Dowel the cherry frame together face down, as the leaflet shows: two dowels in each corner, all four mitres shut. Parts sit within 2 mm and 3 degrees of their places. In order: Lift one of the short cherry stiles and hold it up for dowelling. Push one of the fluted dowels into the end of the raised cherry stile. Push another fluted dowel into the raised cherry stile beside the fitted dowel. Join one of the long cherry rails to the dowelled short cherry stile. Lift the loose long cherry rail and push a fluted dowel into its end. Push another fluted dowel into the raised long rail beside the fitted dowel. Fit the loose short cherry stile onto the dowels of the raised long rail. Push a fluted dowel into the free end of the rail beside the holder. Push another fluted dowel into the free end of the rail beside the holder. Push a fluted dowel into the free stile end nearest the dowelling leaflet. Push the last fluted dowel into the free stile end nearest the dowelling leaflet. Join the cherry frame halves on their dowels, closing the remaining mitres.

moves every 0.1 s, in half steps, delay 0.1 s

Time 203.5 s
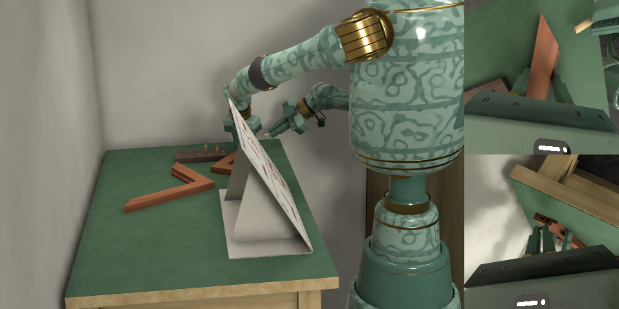C520 R522682810422559522523559423007e635659784 L503693794511597520587501450045e517611720

hold
hold
hold
hold
R503498495500498498500 L500496498502500500500
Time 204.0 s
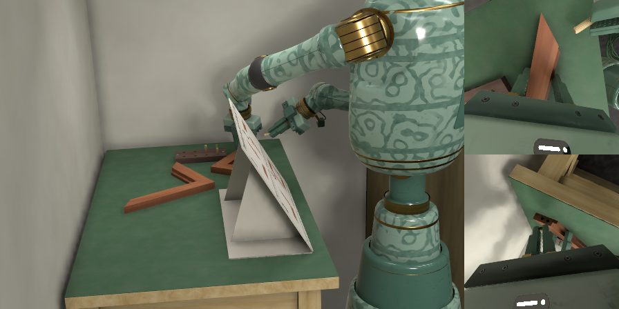C520 R522682810422559522523559423007e635659784 L503693795511597520587501450045e517611720

R505498493 L500494498504500497500
L500492498504500497500
R502500498 L500492498504500497500
hold
hold
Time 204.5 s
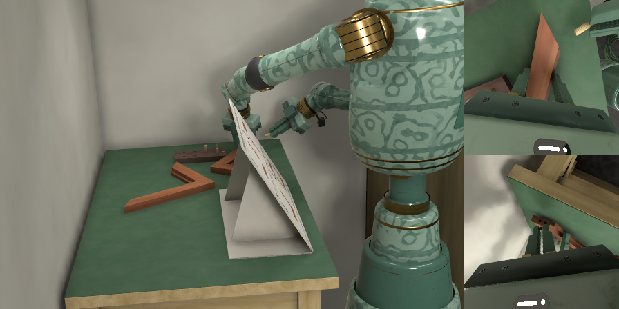C520 R523682809423560521525558423007e636659784 L503692794512597523587500450045e515611718

hold
hold
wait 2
R492514514
R482528526
R480530526
